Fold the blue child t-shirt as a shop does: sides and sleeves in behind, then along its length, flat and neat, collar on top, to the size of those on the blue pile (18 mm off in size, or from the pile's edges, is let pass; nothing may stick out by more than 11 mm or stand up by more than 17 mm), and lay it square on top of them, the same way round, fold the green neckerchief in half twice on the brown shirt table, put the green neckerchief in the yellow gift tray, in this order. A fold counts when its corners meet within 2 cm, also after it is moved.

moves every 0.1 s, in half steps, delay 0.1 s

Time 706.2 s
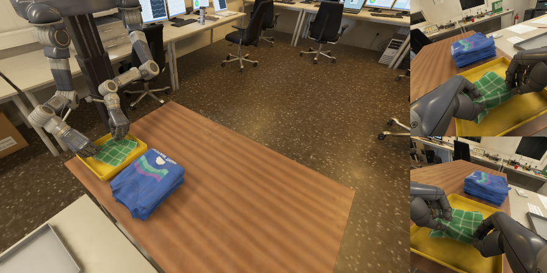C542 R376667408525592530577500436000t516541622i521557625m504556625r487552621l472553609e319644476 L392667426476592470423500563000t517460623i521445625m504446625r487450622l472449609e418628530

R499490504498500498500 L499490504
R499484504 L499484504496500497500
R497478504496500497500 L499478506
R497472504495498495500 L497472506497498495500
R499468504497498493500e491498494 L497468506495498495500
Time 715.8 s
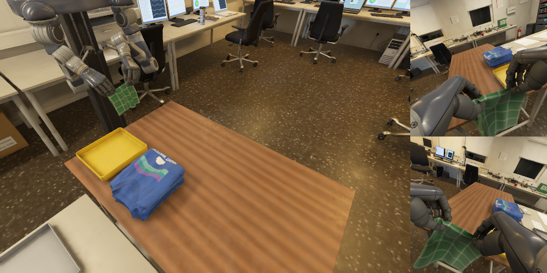C542 R383631475533591524578488438000t519541623i520556625m504554624r487550621l472552609e313645516 L399631494484591463422512562000t517460623i521445625m504446625r487451622l472449609e404643582

R519516521505500507500 L517516519505500505500e478506525
R519516521505500505500 L517516519505500505500
R519516521505500505500 L519516521505500507500
R519516523505500507500 L519516521507500507500
R519518523505500507500 L519518521507500507500
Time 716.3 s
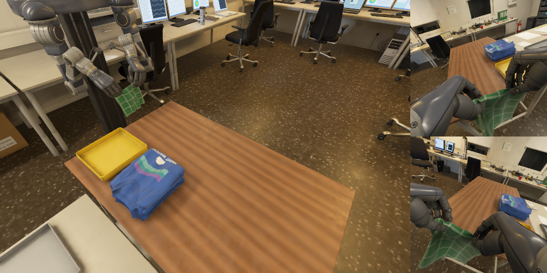C542 R389636481527592528578496438000t519541623i520556625m504554624r487550621l472552609e311646514 L404635499478592467422504562000t517460623i521445625m504446625r487451622l472449609e396645588

R517518519505500507500 L519520521505500507500
R517518519505500507500 L517518521505500505500
R516518517505500505500 L515518519505500505500
R512518514505500505500 L514518514505498505500
R511518510503500505500 L511518510503498505500
